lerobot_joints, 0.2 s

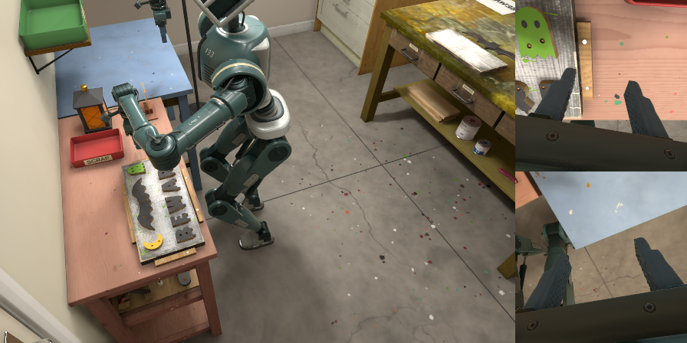R joints 19 127 -17 128 -59 73 -158, 285 -389 228, 0 0 -100, -1 -100 0, 70. L joints 78 38 -81 110 -98 94 -111, 415 126 95, -1 0 -100, -5 -100 0, 54. Torso joints 320. Base. Camera 190 1178 1027, -14 -65 -74, -98 20 1
{"right_j1.pos": 18.8, "right_j2.pos": 126.9, "right_j3.pos": -17.5, "right_j4.pos": 128.2, "right_j5.pos": -58.7, "right_j6.pos": 73.3, "right_j7.pos": -158.1, "right_grip.pos": 64, "left_j1.pos": 77.7, "left_j2.pos": 37.9, "left_j3.pos": -81.1, "left_j4.pos": 110.2, "left_j5.pos": -98.2, "left_j6.pos": 94.5, "left_j7.pos": -111.4, "left_grip.pos": 50, "t1.pos": 319.6, "forward.pos": 0.0, "left.pos": 0.0, "turn_left.pos": 0.0}

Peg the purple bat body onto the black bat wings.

{"right_j1.pos": 18.8, "right_j2.pos": 126.9, "right_j3.pos": -17.6, "right_j4.pos": 128.2, "right_j5.pos": -58.7, "right_j6.pos": 73.3, "right_j7.pos": -158.1, "right_grip.pos": 64, "left_j1.pos": 77.5, "left_j2.pos": 27.2, "left_j3.pos": -82.3, "left_j4.pos": 104.6, "left_j5.pos": -99.5, "left_j6.pos": 94.1, "left_j7.pos": -109.4, "left_grip.pos": 50, "t1.pos": 319.6, "forward.pos": -0.1, "left.pos": -0.1, "turn_left.pos": 0.0}
